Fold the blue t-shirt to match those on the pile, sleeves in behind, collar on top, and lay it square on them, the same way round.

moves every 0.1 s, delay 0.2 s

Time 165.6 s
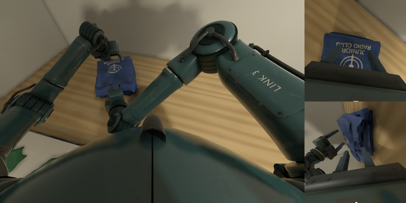C554 R459597334471534589506594466035e532536311 L446592386498582557599492514075e408574297 E500554

R494504512 L500504501
R497502508 L500503500
hold
R500500500
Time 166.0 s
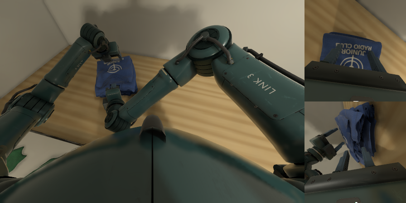C554 R457598338471534589506594467035e531537310 L446593387498582557599492514075e409574297 E500554

hold
R500500501
R500501504
R499501507
R499502509
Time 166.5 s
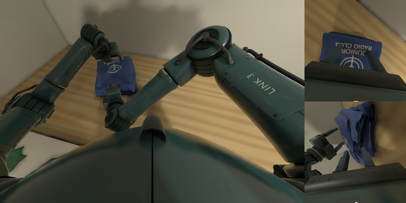C554 R457598338471534589506594466035e531537310 L446593387498582557599492514075e409574297 E500554

R499502508
R499501509
R498501509
R498501509
